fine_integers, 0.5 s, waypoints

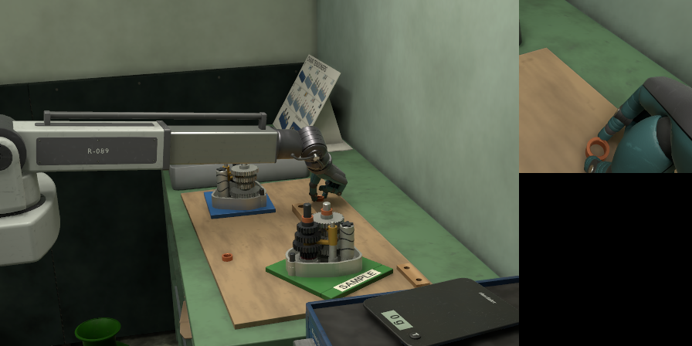R 815 216 26, -19 33 -93, 91 41 -4, 4, tips 16 29 122, 16 63 122, 7 33 81, -9 30 73, -17 31 64. Base. Camera 305 -1556 695, 18 93 -31, 98 -20 -4
81482,21612,2565,-15161,-23403,-2502,381,1609,2940,12182,1556,6338,12233,701,3305,8056,-851,3000,7256,-1672,3132,6351,0,0,0

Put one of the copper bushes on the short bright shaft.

80735,21634,4679,-15163,-23421,-2513,0,1567,3683,11987,1651,5668,12089,691,3140,7431,-827,2855,6552,-1657,3039,5833,9,-7,0
